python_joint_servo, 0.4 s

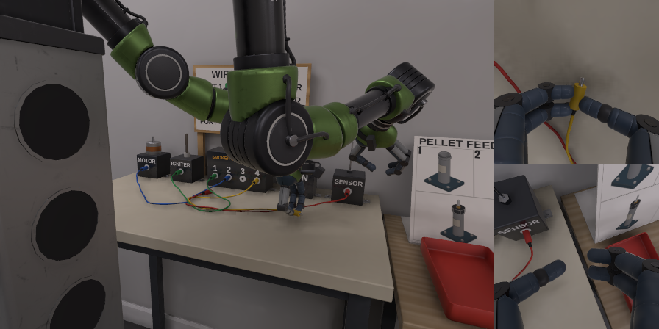R joints 36 -1 110 42 -93 65, 504 -420 133, 48 -23 -85, -27 -96 11, 24, tips 0 -21 129, 12 21 131, -12 20 131. L joints -48 35 43 27 -103 38, 414 -222 17, 5 -12 -99, -99 13 -7, 5, tips 0 11 125, 12 -11 130, -12 -11 129. Torso joints 691. Base. Camera -303 -366 312, 91 34 -22, 35 -93 2
right.servo_j([0.625, -0.024, 1.923, 0.736, -1.629, 1.141])
right.gripper.move(0.024)
right.move_thumb(0.000, -0.021, 0.129)
right.move_index(0.012, 0.021, 0.131)
right.move_middle(-0.012, 0.020, 0.131)
left.servo_j([-0.829, 0.619, 0.755, 0.469, -1.805, 0.660])
left.gripper.move(0.005)
left.move_thumb(0.000, 0.011, 0.125)
left.move_index(0.012, -0.011, 0.130)
left.move_middle(-0.012, -0.011, 0.129)
torso.move(0.691)
base.move(0.000, 0.000, 0.000)

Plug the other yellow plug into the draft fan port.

right.servo_j([0.625, -0.024, 1.922, 0.736, -1.628, 1.141])
right.move_thumb(0.000, -0.022, 0.129)
right.move_middle(-0.012, 0.021, 0.131)
left.servo_j([-0.775, 0.489, 1.083, 0.599, -1.825, 0.857])
left.gripper.move(0.000)
left.move_thumb(0.000, -0.004, 0.115)
left.move_index(0.012, 0.004, 0.122)
left.move_middle(-0.012, 0.003, 0.121)
